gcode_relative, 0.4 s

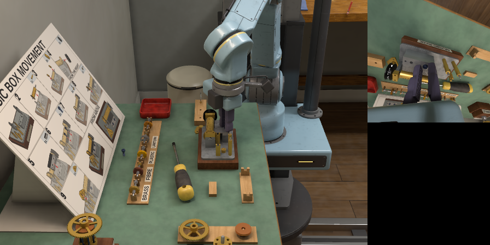R 523 -134 68, 0 0 -100, 86 51 0, 13. Base. Camera 1441 -172 641, -85 -6 -52, -5 100 -4

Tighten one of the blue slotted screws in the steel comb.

G91 G1 X-3.7 Y3.3 Z-0.3 A0.1 B0.0 C44.2 S12.7
